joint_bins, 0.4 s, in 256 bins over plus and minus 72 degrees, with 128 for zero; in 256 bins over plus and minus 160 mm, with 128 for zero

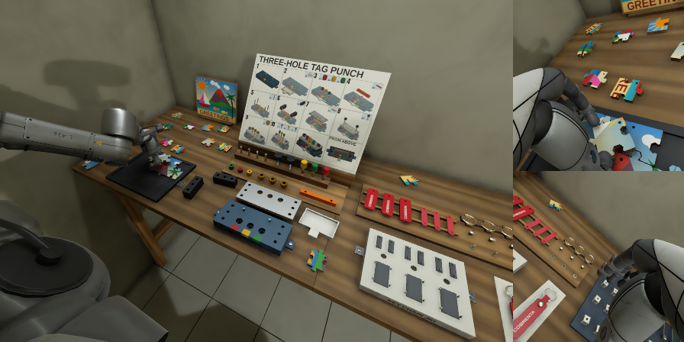R joints 49 116 -53 117 -79 42 -165, 479 -427 1049, 0 0 -100, 99 14 0, 104, tips 9 -10 133, 25 112 135, 7 113 135, -11 113 131. L joints 46 104 -84 112 38 -37 109, 529 636 879, 12 -12 -99, -68 -73 0, 21, tips 15 -24 123, 18 -74 124, 7 -48 68, -11 -46 60. Torso joints 677. Base. Head 28 42. Camera 127 39 1383, 66 35 -67, 47 -88 0

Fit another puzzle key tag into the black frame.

128 128 128 128 128 128 128 255 128 128 128 128 128 128 128 128 128 128 128 128 127 125 132 131 135 95 164 14 128 128 128 128 128 128 128 128 128 128 128 128 128 128 128 128 128 128
